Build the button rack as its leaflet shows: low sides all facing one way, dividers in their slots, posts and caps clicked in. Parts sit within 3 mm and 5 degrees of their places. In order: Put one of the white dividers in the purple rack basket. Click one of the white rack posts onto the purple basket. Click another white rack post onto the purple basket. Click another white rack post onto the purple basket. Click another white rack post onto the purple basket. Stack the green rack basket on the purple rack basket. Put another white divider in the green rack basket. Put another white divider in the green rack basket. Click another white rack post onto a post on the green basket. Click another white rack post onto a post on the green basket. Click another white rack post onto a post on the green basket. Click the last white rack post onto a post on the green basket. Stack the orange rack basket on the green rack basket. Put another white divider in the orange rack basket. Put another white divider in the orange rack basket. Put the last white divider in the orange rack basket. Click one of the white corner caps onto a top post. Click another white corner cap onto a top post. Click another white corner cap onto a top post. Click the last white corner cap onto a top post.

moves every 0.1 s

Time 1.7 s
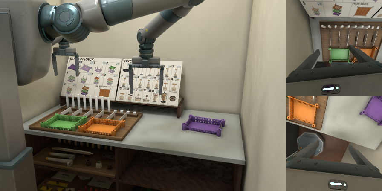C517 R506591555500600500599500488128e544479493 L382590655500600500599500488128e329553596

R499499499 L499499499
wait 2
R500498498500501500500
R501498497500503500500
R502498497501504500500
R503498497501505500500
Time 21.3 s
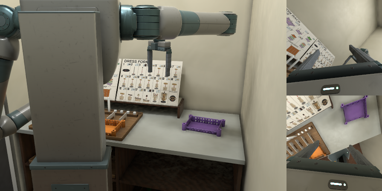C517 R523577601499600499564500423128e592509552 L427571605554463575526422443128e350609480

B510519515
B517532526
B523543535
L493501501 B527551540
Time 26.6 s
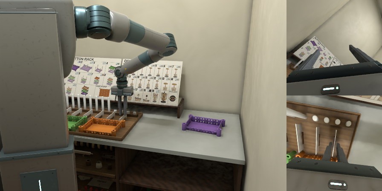C517 R471647633500600500596499473020e531536592 L357571615537463586538422450128e309609476

R499521499
R499513499
R499506499
hold
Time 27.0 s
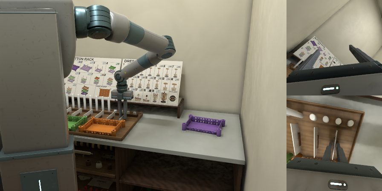C517 R471653633500600500596500472020e529539593 L357571615537463586538422450128e309609476

hold
R500499499500499500480
hold
hold
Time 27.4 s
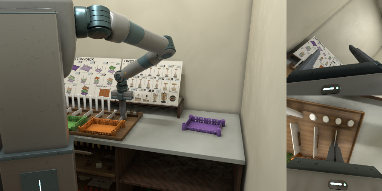C517 R471653633500600500596500473002e529539593 L357571615537463586538422450128e309609476

hold
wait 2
R499490499
R499481499e504488501
R501467499500502500500
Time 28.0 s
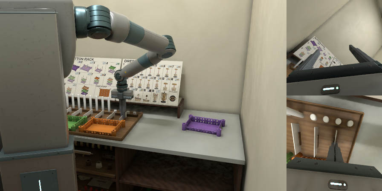C517 R471651633500600500596500473002e530538593 L357571615537463586538422450128e309609476

R505460498500505500500
R518463495500515500500
R532474492500526500500
R544485489500534500500
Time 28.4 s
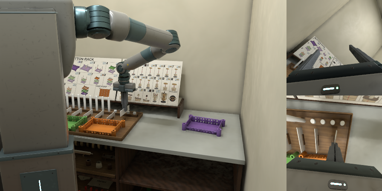C517 R476640632500600500592500460002e536531589 L357571615537463586538422450128e309608476

R548493488500538500500
R549496489500539500500
R549498488500539500500
R548497489500538500500
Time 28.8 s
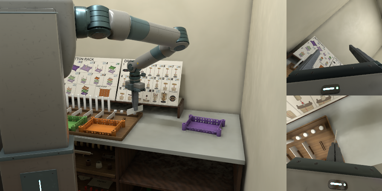C517 R492638629500600500565500424002e545528579 L357571615537463586538422450128e309608476

R548497489500538500500
R549497488500538500500
R549497489500539500500
R549498488500539499500
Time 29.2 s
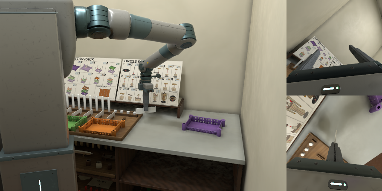C517 R508638625500600500526500404002e552523569 L357571615537463586538422450128e309608476

R549498489500539499500
R548498488501538499500
R549497489501538500500
R548497489501538500500
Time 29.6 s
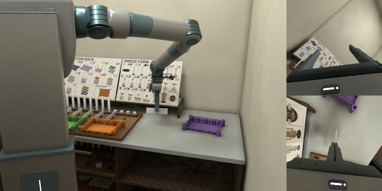C517 R523637622500600500487500401002e556519561 L357571615537463586538422450128e309608476

R549497489500539500500
R549497489500539500500
R549497489500539500500
R549497488501538499500
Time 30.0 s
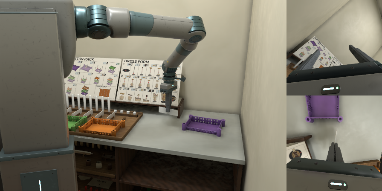C517 R541637619500600500440500420002e559515555 L357571615537463586538422450128e309608476

R548497488501538499500
R549497488500538499500
R549497489500539500500
R549497489500539500500
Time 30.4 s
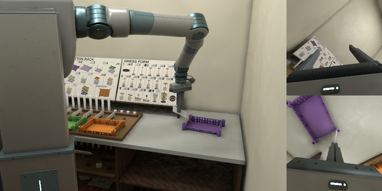C517 R558636616500600500412500453002e560513551 L357571615537463586538422450128e309608476

R548497488500539499500
R548497488501538499500
R548498489501538499500
R546501489501536499500
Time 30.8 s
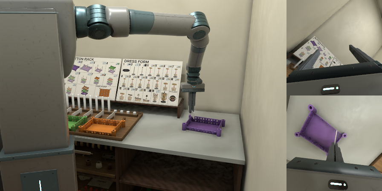C517 R574636612500600500400500497002e561512550 L357571615537463586538422450128e309608476

R542504490500533499500
R535507492500528499500
R529509493500523500500
R520508495501516500500
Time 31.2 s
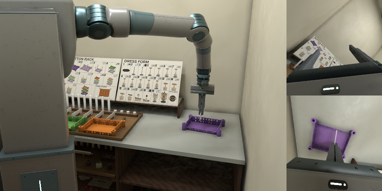C517 R587638610500600500405500531002e560514552 L357571615537463586538422450128e309608476

R514505496500511499500
R507502497
hold
R500499499
